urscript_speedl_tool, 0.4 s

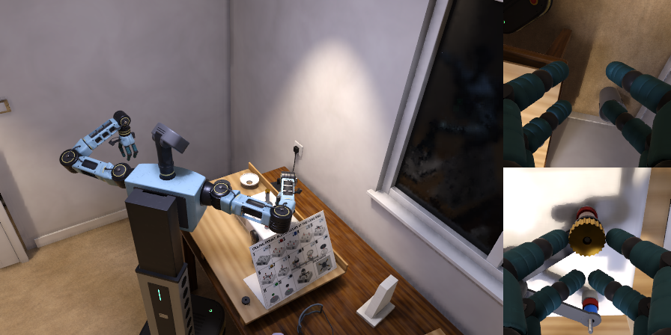R 200 1375 1454, 0 100 0, 48 0 -88, 28, tips 18 -22 131, 19 22 131, -19 8 126, -19 -9 127. L -616 1207 1691, 0 100 0, -70 0 71, 28, tips 19 22 131, 19 -22 131, -19 -21 131, -19 21 131. Base. Camera 1607, 2 60 80, 100 -3 0

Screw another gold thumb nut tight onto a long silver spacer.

speedl(in_tool([0.017, 0.035, 0.000, 0.00, 0.00, -2.05]), a=5) # right
rq_move(171) # right
set_thumb([0.000, -0.003, 0.000]) # right
set_index([0.000, 0.001, 0.000]) # right
set_middle([0.000, 0.027, 0.009]) # right
set_ring([0.000, -0.026, 0.008]) # right
speedl(in_tool([0.000, 0.000, 0.000, 0.00, 0.00, 0.00]), a=5) # left
rq_move(191) # left
set_thumb([0.000, 0.000, 0.000]) # left
set_index([0.000, 0.000, 0.000]) # left
set_middle([0.000, 0.000, 0.000]) # left
set_ring([0.000, 0.000, 0.000]) # left
set_base([0.000, 0.000, 0.000])
